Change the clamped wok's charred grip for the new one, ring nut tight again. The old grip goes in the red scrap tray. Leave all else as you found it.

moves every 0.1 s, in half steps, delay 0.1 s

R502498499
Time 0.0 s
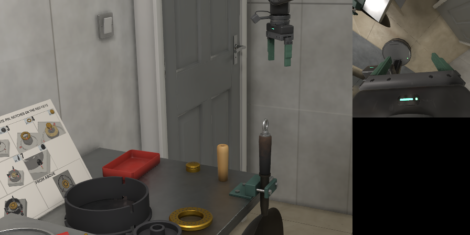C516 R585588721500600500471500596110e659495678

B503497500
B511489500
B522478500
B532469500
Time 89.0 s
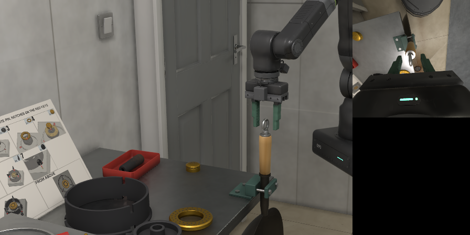C516 R559615627500600500580500440051e621498663

R501498502500456500500
R501498502500414500500
R501498502500400500500
R501500502500398500500
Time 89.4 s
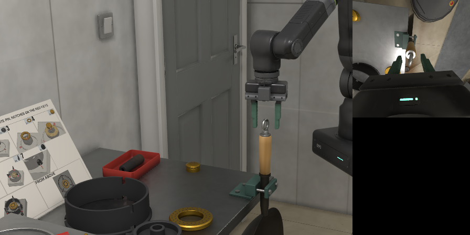C516 R559615627500600500597500478051e621498663

R500500500500398500500
R501498502500400500500
R501498502500400500500
R501498502500400500500
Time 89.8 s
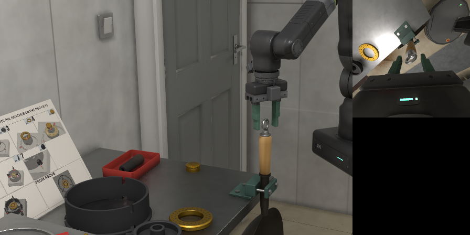C516 R559615627500600500585500552051e621498663

R501500502500400500500
R501500502500398500500
R501498502500398500500
R501498502500400500481
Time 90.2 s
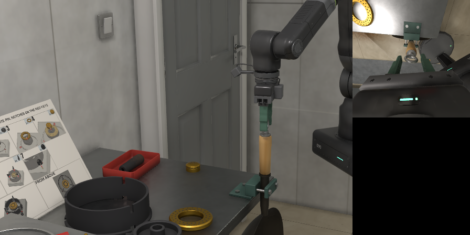C516 R559615627500600500524500597051e621498663

R503498501500400500500
R503500501500406500500
R501500502500442500500
R501500502502480499500
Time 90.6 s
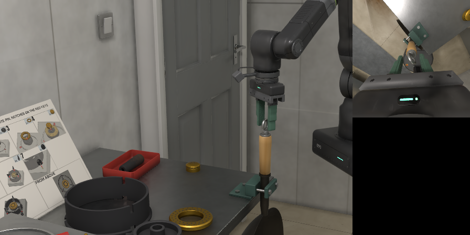C516 R559615627500600500456500590034e621498664

hold
R500498500500500500468
R501498502
hold
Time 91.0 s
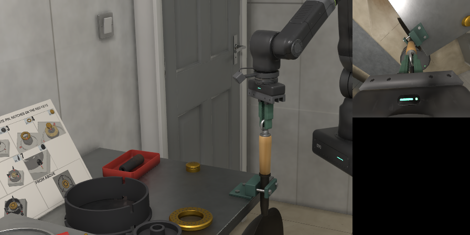C516 R559615627500600500452500588007e621498663

hold
R502498499500508500500
R502498499500544500500
R502498499498582501500
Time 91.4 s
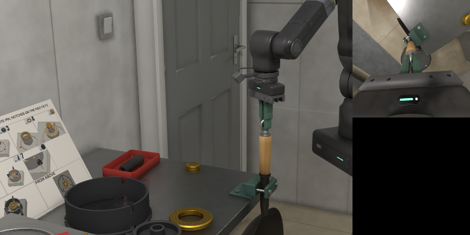C516 R559615627500600500458500591007e621498663

R502498499498600501500
R502498499501602502500
R503498501501602502500
R503498501499602503500
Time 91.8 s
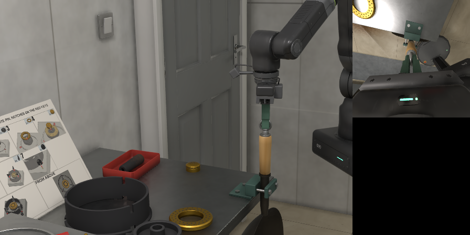C516 R559615627500600500539500592007e621498663

R503498501501602502500
R503498501500602500500
R503498501500602500500
R503498501500600500500
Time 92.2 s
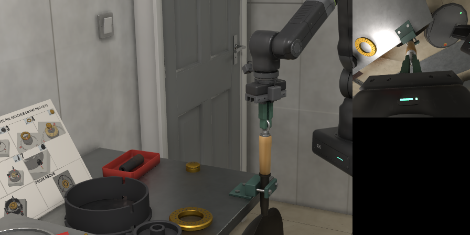C516 R559616627500600500589500547007e621498663

R503498501500586500500
R503498501501572502500
R503498501501566502500
R503498501500562500500
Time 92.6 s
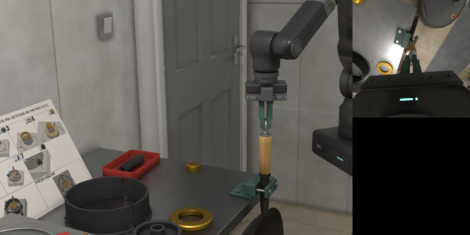C516 R559616627500600500599500487007e620498663

R504498503500540500500
R504498503
hold
hold
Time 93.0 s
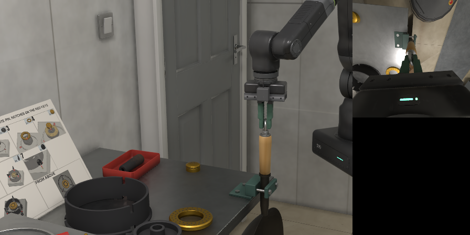C516 R559616627500600500594500466010e620498663

R504498503499504503540
R504498503499504503540
R504498503500504500540
R504498503500504500540
R501498502500502500524
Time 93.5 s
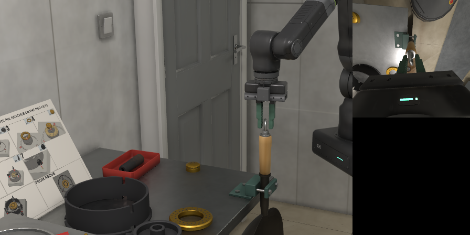C516 R559615627500600500594500465031e621498663

hold
hold
hold
R501490502498500501504
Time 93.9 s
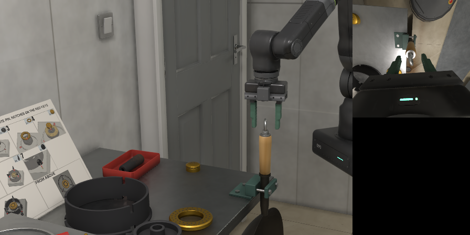C516 R559615627500600500593500464055e621498663

R501472502
R503450501500500500509
R503432501
R501420502500500500508
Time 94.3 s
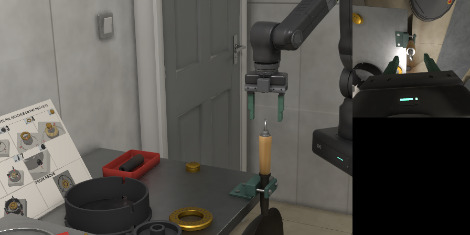C516 R559605627500600500593500464068e625496668

R501416502
R501426502500500500504
R501444502
R501466502
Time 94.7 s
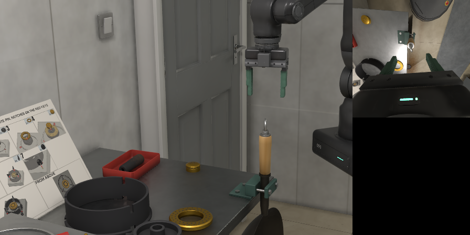C516 R559590627500600500593500464080e631494673

R501486502
hold
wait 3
R500500500
hold
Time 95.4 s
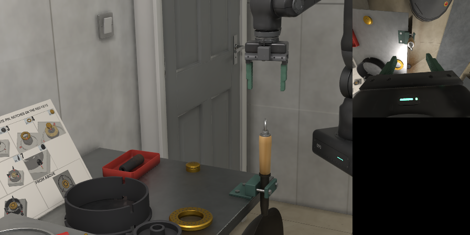C516 R559588627500600500593500464080e631494673

hold
hold
hold
hold
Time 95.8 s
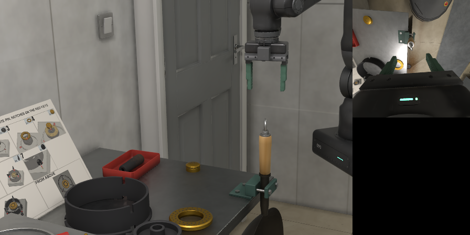C516 R559588627500600500593500464080e631494673

hold
hold
hold
hold
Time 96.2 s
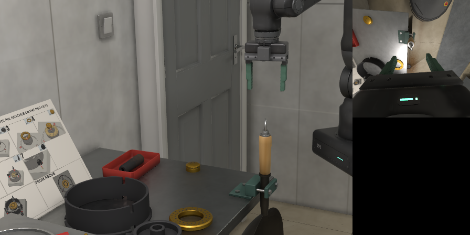C516 R559588627500600500593500464080e631494673

done
